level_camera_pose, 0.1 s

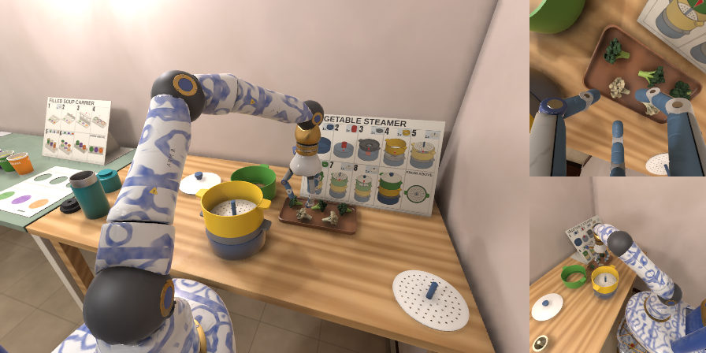R 104 450 640, -1 100 -1, 95 1 -30, 58, tips 0 -37 146, 32 18 146, -32 19 146. Base. Camera 540, -2 51 86, 100 3 0
R526613410499600499595501470058t500500500i500500500m500500500 B500500500

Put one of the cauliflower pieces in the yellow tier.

hold
